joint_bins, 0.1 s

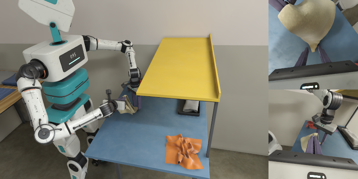R joints 38 32 -60 101 103 -47 -62, 382 84 151, -9 92 -37, 100 10 0, 3. L joints 71 43 -95 102 72 -75 -60, 429 193 30, 0 0 -100, -85 53 0, 44. Torso joints 409. Base. Camera 887 -815 841, -36 77 -52, 92 37 -9

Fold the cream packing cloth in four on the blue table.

128 128 128 128 128 128 128 0 127 127 128 127 127 129 128 88 128 128 128 128
